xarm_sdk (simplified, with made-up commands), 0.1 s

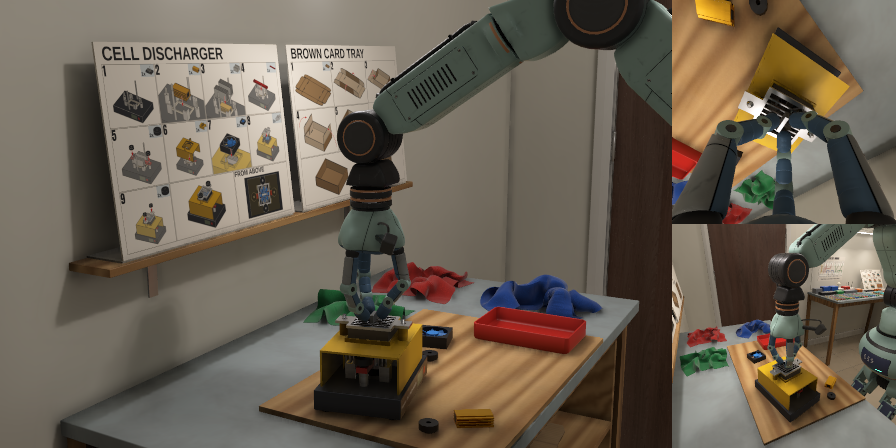R 539 42 139, -1 0 -100, 97 25 -1, 15, tips 0 -14 146, 14 8 147, -14 8 146. Base. Camera -24 1043 495, 52 -83 -20, -85 -53 -1
arm.set_servo_cartesian([539.0, 42.3, 139.3, -179.5, -0.3, 104.4])
arm.set_gripper_position(88)
arm.move_thumb(0.0, -14.4, 146.4)
arm.move_index(13.5, 7.8, 146.7)
arm.move_middle(-13.9, 8.0, 146.3)
base.move(0.0, 0.0, 0.0)

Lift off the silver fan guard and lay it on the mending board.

arm.set_servo_cartesian([538.8, 42.3, 138.2, -179.6, -0.3, 104.4])
arm.set_gripper_position(41)
arm.move_thumb(0.0, -9.8, 146.3)
arm.move_index(11.5, 6.3, 146.2)
arm.move_middle(-10.6, 6.4, 146.3)
